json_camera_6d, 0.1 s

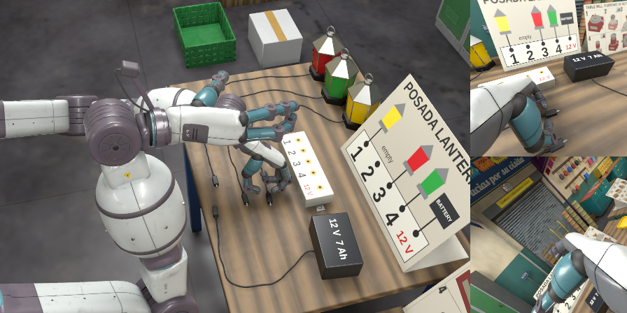R 33 -107 891, 58 -47 67, 81 45 -38, 119, tips 21 -14 152, 30 130 154, 6 130 154. L 82 101 1417, -7 91 40, -97 2 -22, 14, tips 24 -34 133, 26 -82 135, 9 -54 93. Base. Camera 1164, 1 -64 -76
{"right": {"position": [0.033, -0.107, 0.891], "rotation": [0.121, -0.756, -0.643, 0.807, 0.452, -0.380], "gripper": 0.119, "thumb": [0.021, -0.014, 0.152], "index": [0.030, 0.130, 0.154], "middle": [0.006, 0.130, 0.154]}, "left": {"position": [0.082, 0.101, 1.417], "rotation": [0.213, 0.410, -0.887, -0.974, 0.021, -0.224], "gripper": 0.014, "thumb": [0.024, -0.034, 0.133], "index": [0.026, -0.082, 0.135], "middle": [0.009, -0.054, 0.093]}, "base": [0.000, 0.000, 0.000]}

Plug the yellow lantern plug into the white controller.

{"right": {"position": [0.033, -0.106, 0.891], "rotation": [0.121, -0.756, -0.643, 0.807, 0.452, -0.380], "gripper": 0.119, "thumb": [0.021, -0.014, 0.152], "index": [0.030, 0.130, 0.154], "middle": [0.006, 0.130, 0.155]}, "left": {"position": [0.083, 0.101, 1.418], "rotation": [0.213, 0.410, -0.887, -0.974, 0.021, -0.224], "gripper": 0.014, "thumb": [0.024, -0.034, 0.133], "index": [0.026, -0.082, 0.135], "middle": [0.008, -0.055, 0.093]}, "base": [0.000, 0.000, 0.000]}
